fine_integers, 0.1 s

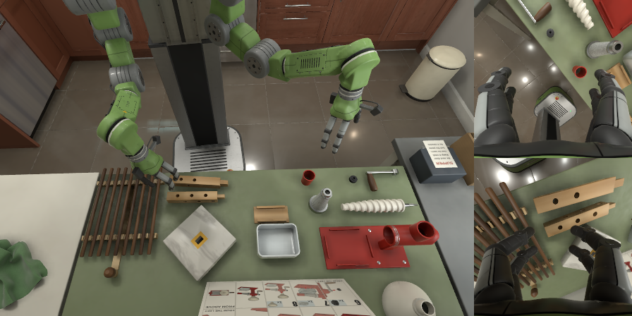R 459 -98 111, 13 19 -97, 36 91 22, 56, tips 18 -36 147, 18 36 147, -18 36 147, -18 -36 147. L 402 490 210, 15 13 -98, 71 -71 2, 126, tips 18 74 147, 18 -74 147, -18 -74 147, -18 74 147. Base. Camera 831 125 854, -50 4 -86, 11 99 -2
45853,-9758,11059,5711,29775,3186,5580,1842,-3613,14687,1842,3567,14674,-1842,3569,14674,-1842,-3567,14674,40181,48952,21022,-28340,-11757,-2912,12610,1842,7400,14657,1842,-7407,14654,-1842,-7407,14654,-1842,7408,14653,0,0,0

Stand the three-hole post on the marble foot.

45343,-8695,11055,2871,29943,3203,5656,1842,-3594,14685,1842,3603,14691,-1842,3603,14691,-1842,-3600,14691,40193,48921,21028,-28339,-11756,-2912,12610,1842,7401,14657,1842,-7409,14653,-1842,-7409,14653,-1842,7408,14653,0,0,0
